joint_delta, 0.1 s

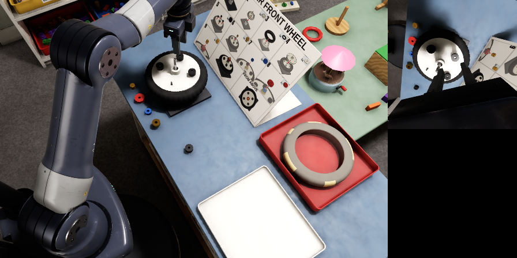R joints -33 49 47 0 85 85, 551 323 165, 0 0 -100, 78 62 0, 41. Torso joints 412. Base. Camera 249 -266 843, 24 41 -88, 86 -51 0

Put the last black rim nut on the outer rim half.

R522434579500488393500 B500500500
